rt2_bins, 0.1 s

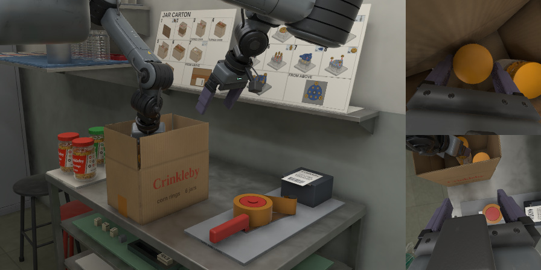R 455 -129 330, 5 53 -85, 100 -10 0, 94. L 437 109 139, 30 30 -91, 70 -71 0, 79. Base. Camera -354 -757 525, 74 62 -26, 64 -77 1

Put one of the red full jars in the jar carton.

0 128 128 128 128 128 128 0 128 128 142 128 128 128 42 128 128 128
